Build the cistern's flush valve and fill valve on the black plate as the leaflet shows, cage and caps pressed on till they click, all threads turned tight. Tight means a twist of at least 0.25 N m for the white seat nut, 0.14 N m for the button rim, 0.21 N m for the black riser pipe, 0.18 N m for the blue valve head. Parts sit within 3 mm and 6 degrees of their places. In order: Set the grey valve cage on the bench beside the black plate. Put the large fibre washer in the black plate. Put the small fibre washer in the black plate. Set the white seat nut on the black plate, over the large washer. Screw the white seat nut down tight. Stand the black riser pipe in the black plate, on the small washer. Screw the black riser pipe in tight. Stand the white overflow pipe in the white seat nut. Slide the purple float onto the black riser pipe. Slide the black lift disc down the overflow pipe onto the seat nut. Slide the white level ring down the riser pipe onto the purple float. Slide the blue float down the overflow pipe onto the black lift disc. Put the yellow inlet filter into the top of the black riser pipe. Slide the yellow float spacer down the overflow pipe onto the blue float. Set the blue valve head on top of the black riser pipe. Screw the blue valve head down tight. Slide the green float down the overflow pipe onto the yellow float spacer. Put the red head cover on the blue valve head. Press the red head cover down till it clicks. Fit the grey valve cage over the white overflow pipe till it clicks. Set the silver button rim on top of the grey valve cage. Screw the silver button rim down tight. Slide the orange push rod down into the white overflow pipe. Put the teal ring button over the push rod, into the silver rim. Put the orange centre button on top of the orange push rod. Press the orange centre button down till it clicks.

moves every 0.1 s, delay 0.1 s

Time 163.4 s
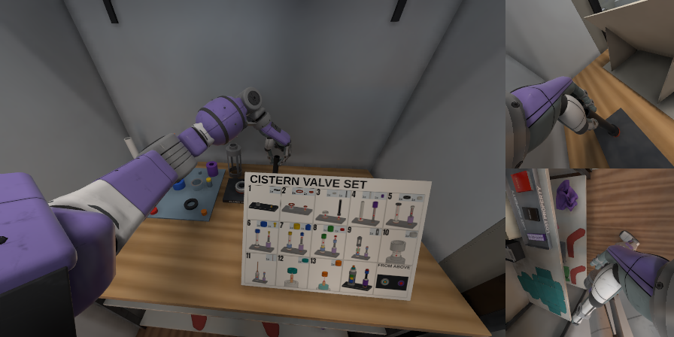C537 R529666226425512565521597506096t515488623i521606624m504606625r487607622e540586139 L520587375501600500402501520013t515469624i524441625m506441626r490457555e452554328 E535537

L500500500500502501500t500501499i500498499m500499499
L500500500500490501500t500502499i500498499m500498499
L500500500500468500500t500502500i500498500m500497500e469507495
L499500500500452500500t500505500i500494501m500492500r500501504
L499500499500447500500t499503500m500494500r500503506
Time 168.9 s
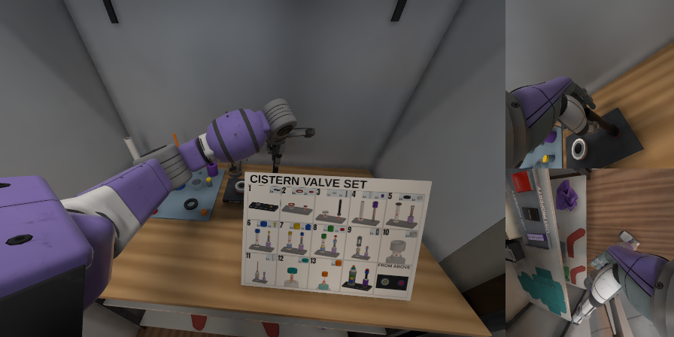C537 R529665226425512565521597506096t515488623i521606624m504606625r487607622e540586139 L520587376501600500509500400026t515474624i524433626m506433625r490460566e454559327 E535537

L499500500500497501500
hold
hold
L500500500500501500500t500497500i499504500m500503500
L500500500500502500500t500495500i499507500m500505500
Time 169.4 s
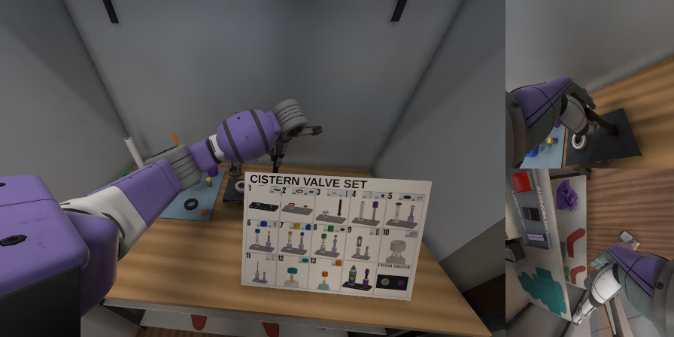C537 R529665226425512565521597506096t515488623i521606624m504606625r487607622e540586139 L520587376499600501515501401026t515474624i524433626m506433625r490460566e455559327 E535537

hold
L500501500499501500500t499495500i500507500m500505500
L500501500500501500500t499500500i500507500m500505500
L500500500500502500500i500502499m500505500
Lt500494498i499505498m500502499
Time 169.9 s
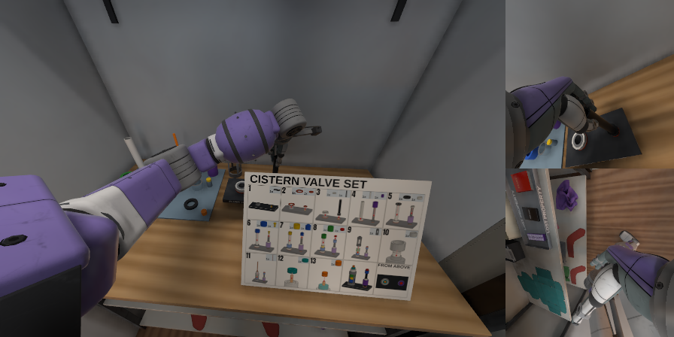C537 R529665226425512565521597506096t515488623i521606624m504606625r487607622e540586139 L520587376500600500512500401015t515470625i524441627m506439626r490460566e454559327 E535537

L500501500500505500500t501484495i498508496m500505497r500499498
L500501500500522500500t502476492i498513496m500508495r500500497e480496499
L500500500500540500500i498512496
L499500500500549500500i498512496m500509496r500500497
L499500500500552500500t502476491i497513495m500510495r500500497
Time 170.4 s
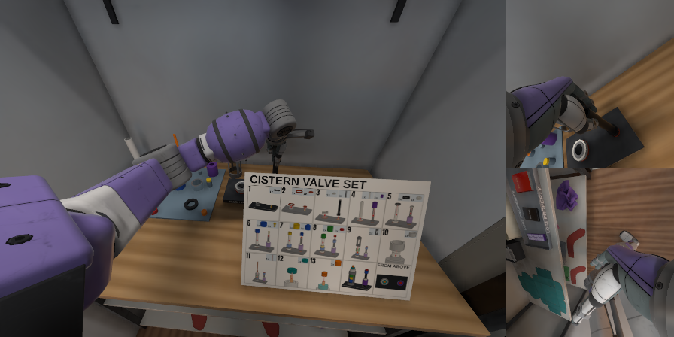C537 R529666226425512565521597506096t515488623i521606624m504606625r487607622e540586140 L520588376499600501482500402012t516468624i524442626m506441625r490460563e447558327 E535537

L500500500500553499500
L500500500499552499500r500500497
L499500500499552499500
L500500500500552500500
L500500500500552500500m499511495r500499498
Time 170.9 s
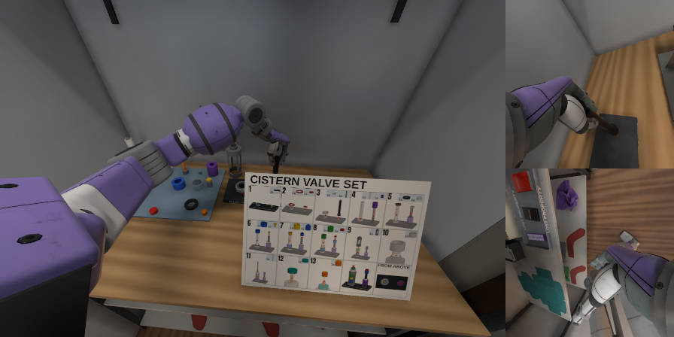C537 R529666226425512565521597506096t515488623i521606624m504606625r487607622e541586139 L520588376500600500411500455012t516468624i524442626m507440625r490460559e439556326 E535537

L500500500500548499500
L500500500500531499500
Lr500499499
L501499500501503500500
hold
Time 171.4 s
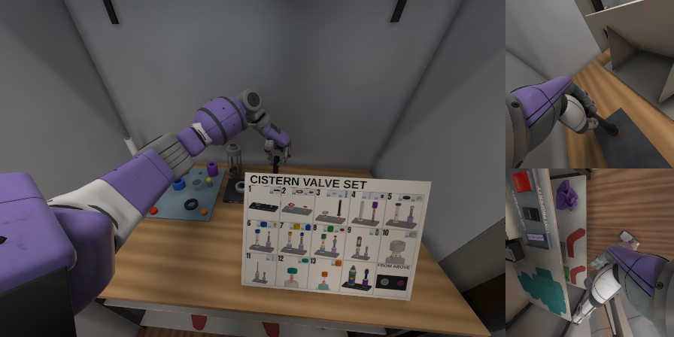C537 R529666226425512565521597506096t515488623i521606624m504606625r487607622e540586139 L520588375501600500402501518011t516468624i524442626m506440625r490459557e451554328 E535537

L501499500500500500500r500499499
hold
Lt501482494i498510497m500508497
L500500500500501500500t500494498i499503499m500503499
Lt500501500i500499500m500499500r500501501
L500500500500501500500t500501500i500499500m500499500
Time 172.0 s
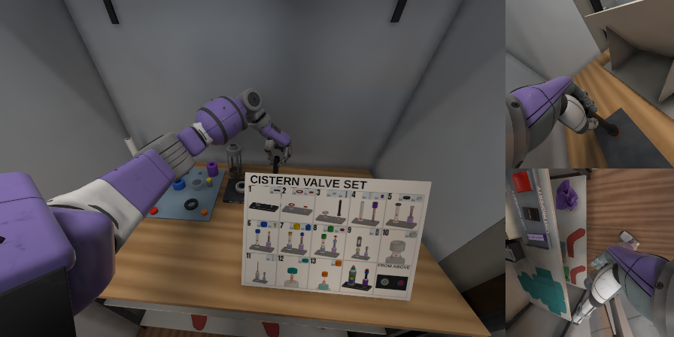C537 R529666226425512565521597506096t515488623i521606624m504606625r487607622e541586139 L520588376501600500402501519013t516469624i525442626m506440625r490457556e451553328 E535537

L500500500500498500500t500501500i500498500m500498500
L500500500500480501500t500501500i500498500m500497500
L500500501500459501500t500505499i500493499m500494499r500500501e464506494
L499500500500448500500t499505500i499492499m500495500r500501505
L500500499500447499500t499503500i499494499r500502506
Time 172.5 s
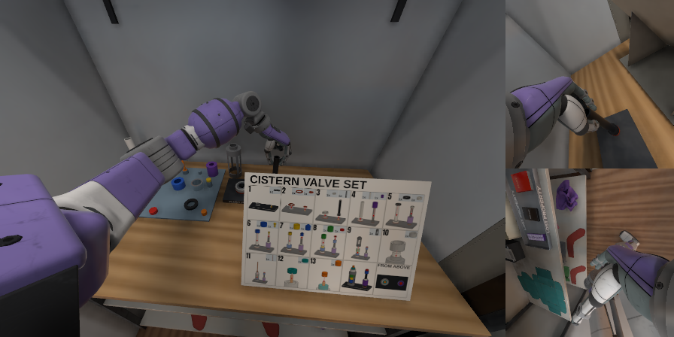C537 R529666226425512565521598506096t515488623i521606624m504606625r487607622e540586139 L520587376499600501402499482022t516473624i525437626m506435625r490458557e444555327 E535537

L501500500500447499500t499500500r500502506
L501500500500446499500r500500505
L501500500500445500500r500500503
L500500501500445500500t500499500
L500500501500445500500r500500501
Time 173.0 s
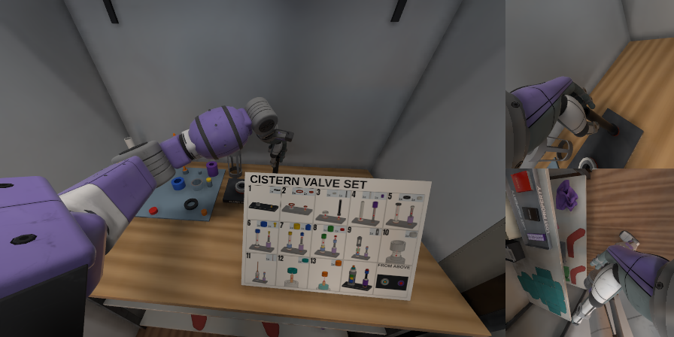C537 R529666226425512565521597506096t515488623i521606624m504606625r487607622e541586139 L520587376500600500457500410027t515474624i524432625m506433625r490460565e440556326 E535537

L500500500500448500500
L501500500500466501500e529500502
L500500500
hold
L499500500500500500500
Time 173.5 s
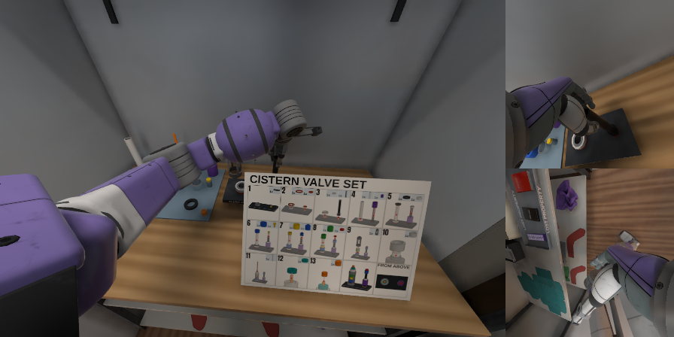C537 R529666226425512565521597506096t515488623i521606624m504606625r487607622e540586139 L520587376499600500514500401026t515474624i524432625m506433625r490460566e454558327 E535537

hold
Lt500498500i500502500m500502500
Lt500496500i500504500m500505500
L500500500500501500500
Lt500496500i500504500m500505500
L500500500500502500500t500501500i500504500m500505500
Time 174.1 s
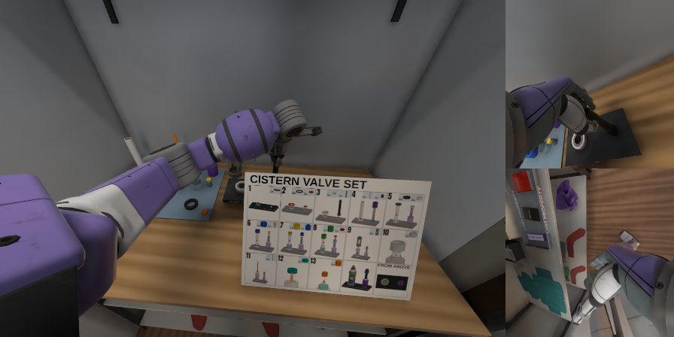C537 R529666226425512565521597506096t515488623i521606624m504606625r487607622e541586139 L520587376500600501514501401020t515471624i524436625m506437625r490460566e454558327 E535537

Li500504500m500505500
Li500504500m500499500
L500500500499501500500i500504500
L500500500500505500500i500504500m500499499
L500500500500522500500t500495499i499501499m500504499
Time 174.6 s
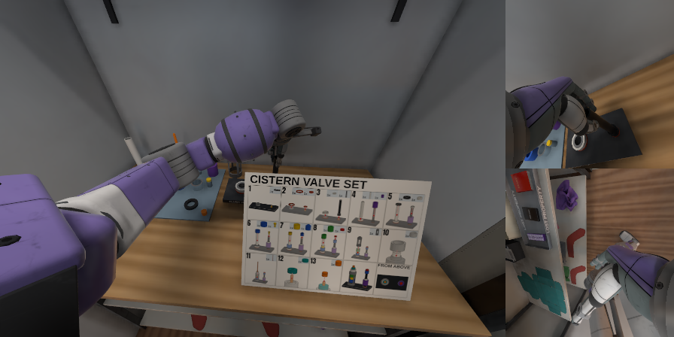C537 R529666226425512565521597506096t515488623i521606624m504606625r487607622e541586139 L520587376500600500511500401017t515472624i524440625m506439626r490460566e453558327 E535537

L500501500500540500500t501489498i499504499m500507498r500500497
L499500500500550500500t501488497i499504498m500508498
L500500499500552500500t500487496i499506497r500500497
L500500499500553500500t499485496i498508497m499508497r500500497
L500500500500552499500t499483495i498509497m499509496r500500497
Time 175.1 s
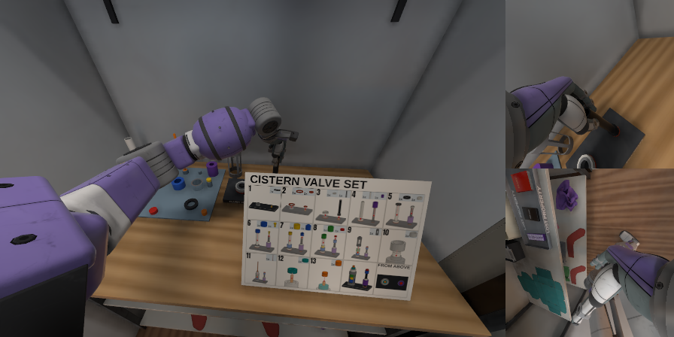C537 R529666226425512565521597506096t515488623i521606624m504606625r487607622e541586139 L520587376499600500448500415013t517469624i524441625m506441625r490460563e440557326 E535537

L499500500499553499500t499481494i498510497m499510495
L499500500500552499500t499479493i498511496m500511495r500500497
L499500500500552499500t499480492
L500500500500549500500r500499497
L500500500500532500500t498480492
